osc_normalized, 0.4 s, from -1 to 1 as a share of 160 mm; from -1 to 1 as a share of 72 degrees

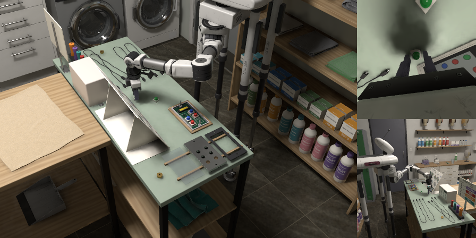R 634 -201 24, -1 0 -100, 60 80 -1, 34. Base. Camera 1744 911 1287, -59 -44 -68, -61 79 2

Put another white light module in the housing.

[-0.004, -0.001, 0.001, 0.000, 0.000, 0.000, 1.00, 0.000, 0.000, 0.000]
